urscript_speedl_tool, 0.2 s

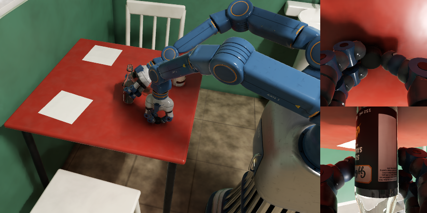R -96 747 951, -77 57 -27, 33 0 -94, 33, tips 0 -27 114, 16 33 117, -16 26 116. L 33 797 826, 0 100 0, 95 0 -31, 16, tips 0 20 114, 16 -18 116, -16 -19 116. Camera 1558, 3 67 75, 100 -5 0

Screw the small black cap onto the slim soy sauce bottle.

speedl(in_tool([-0.016, 0.000, -0.009, 0.00, 0.00, 0.00]), a=5) # right
rq_move(214) # right
set_thumb([0.000, 0.000, 0.000]) # right
set_index([0.000, 0.000, 0.000]) # right
set_middle([0.000, 0.000, 0.000]) # right
speedl(in_tool([0.000, -0.001, -0.050, 0.00, 0.00, 0.00]), a=5) # left
rq_move(254) # left
set_thumb([0.000, 0.000, 0.000]) # left
set_index([0.000, 0.000, 0.000]) # left
set_middle([0.000, 0.000, 0.000]) # left
